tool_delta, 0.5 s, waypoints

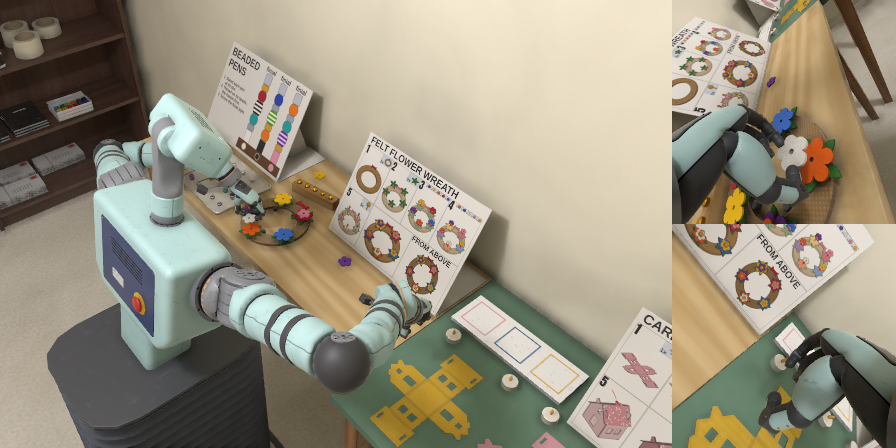R 172 1141 938, 1 100 1, 70 -1 72, 21, tips 13 16 91, 14 63 91, 5 37 62. L -236 1198 1372, 4 100 -1, -94 4 35, 16, tips 14 -18 90, 14 -57 92, 5 -37 59. Base. Camera 1253, 0 66 75, 100 0 0

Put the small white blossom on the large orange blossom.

R500500500500500500499t500500500i500500500m500500499 L499501501500500500499t500501500i500500499m500500500 B500500500
